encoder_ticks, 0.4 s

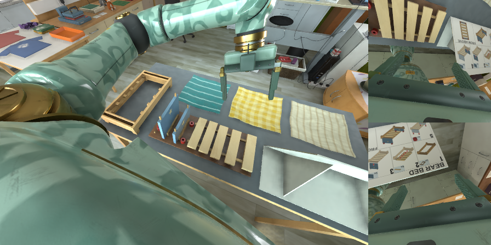R joints 141 38 -141 70 -111 130 -51, 479 -427 385, -20 -28 -94, 32 -93 21, 110. L joints 89 33 -73 97 144 -107 115, 427 66 275, -22 -40 -89, 30 -89 33, 110. Torso joints 421. Base. Head 37 56. Camera 97 42 546, 44 34 -83, 60 -80 0
3647,2485,447,2847,781,3525,1473,110,3060,2419,1219,3151,3687,826,3362,110,421,0,0,2048,2471,2687

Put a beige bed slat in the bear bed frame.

3646,2486,447,2847,781,3524,1473,110,3201,2259,1055,3108,3638,832,3454,110,422,0,0,2048,2471,2687
